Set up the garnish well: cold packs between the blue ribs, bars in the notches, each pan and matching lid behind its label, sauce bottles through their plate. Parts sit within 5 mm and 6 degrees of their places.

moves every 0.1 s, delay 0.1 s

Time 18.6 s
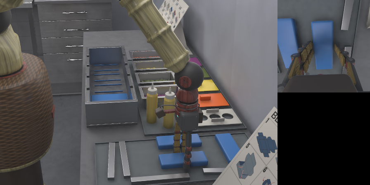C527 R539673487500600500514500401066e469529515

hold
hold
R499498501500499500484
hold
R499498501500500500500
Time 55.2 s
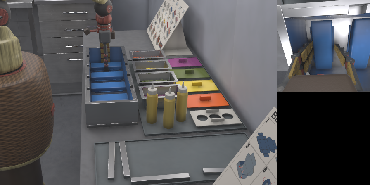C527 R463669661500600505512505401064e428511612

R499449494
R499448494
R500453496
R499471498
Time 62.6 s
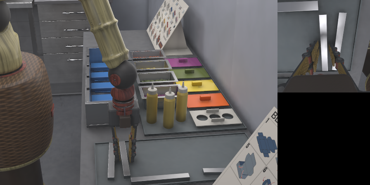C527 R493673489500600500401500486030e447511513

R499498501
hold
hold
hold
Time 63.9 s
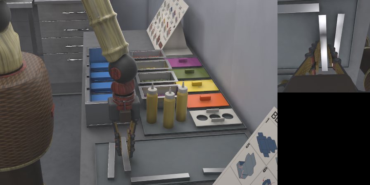C527 R493666489500600500401500485019e444507515

R493460532499483499500
R491470536500480500500
R492476536500480500500
R492479536500480500500
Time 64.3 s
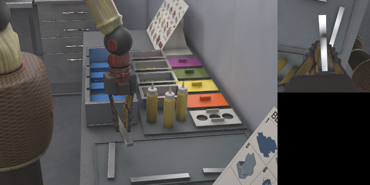C527 R490650501502600499407501465019e434495526

R492481536500480500500
R491483537500479500500
R491485537500479500500
R491486537500480500500
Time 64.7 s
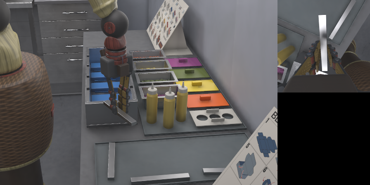C527 R487643515502600498420501440019e427488535

R492487536501480500500
R492488536501480500500
R492490536500479500500
R492491536500480499500
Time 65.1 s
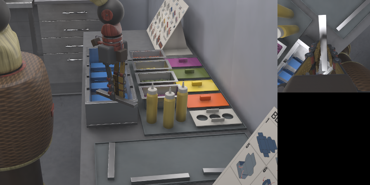C527 R484638529503600499440501420019e421484542

R491492536500480499500
R491493536501480500500
R492494536500479500500
R492496536500480500500
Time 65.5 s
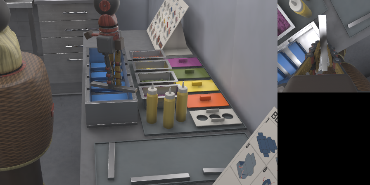C527 R480635543504600499465500406019e415481548

R492498536500480499500
R492501535501480499500
R492504533501481500500
R492510528501484500500
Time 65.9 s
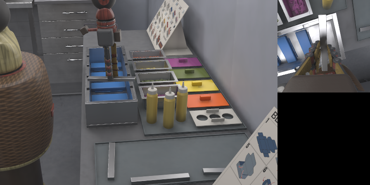C527 R478635558505600499492499400019e412481553

R495516520501488500500
R497518511501493500500
R499514504
R498509500
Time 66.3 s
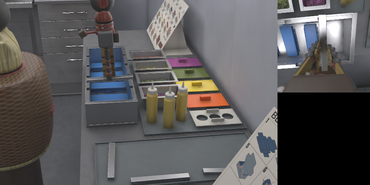C527 R475641567505600500510500400019e416483557

R498505499
R499503499
hold
hold
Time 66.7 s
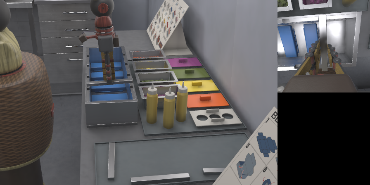C527 R475644567505600501510500400019e419485557

R499498499500499500500
hold
hold
hold
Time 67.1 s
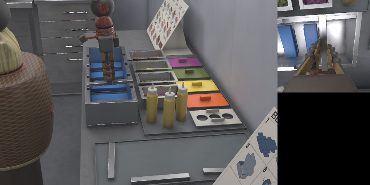C527 R475644567505600501511500401019e419485557

hold
R499499498
R499499497
hold
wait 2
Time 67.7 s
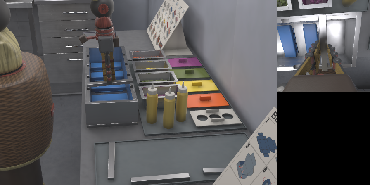C527 R475644567505600501511500401019e419485557

R498499499
R498502499500499500500
R499504499500498500500
R499505499
R499504499
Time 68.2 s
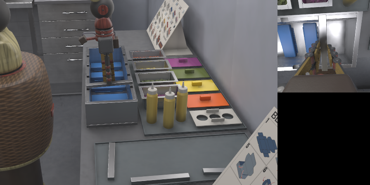C527 R475646567505600500512500401019e420485557

R498504499500500499500
R498504499
R498504499500500501500
R499504499500500502500
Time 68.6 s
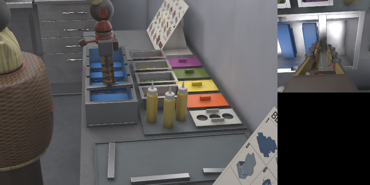C527 R475648567505600500513500401019e422486558

R500505499500500503500
R500505499500500503500
R500503499500500503500
hold
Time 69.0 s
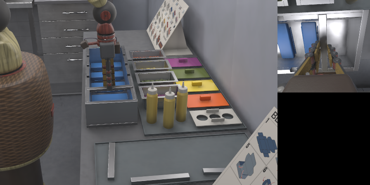C527 R475651567501600500513500401019e425488558

hold
hold
R499499499500500500510
R499499499
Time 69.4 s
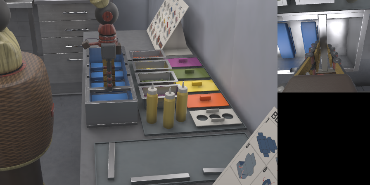C527 R475651567500600500513500401019e426489558

hold
hold
hold
hold
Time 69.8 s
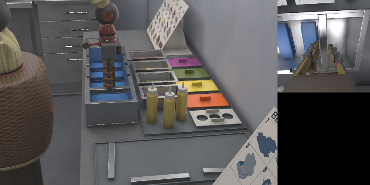C527 R475651567500600500513500401030e427489558

R499496498
R499485498
R499475496500501499500
R500472489500506499500
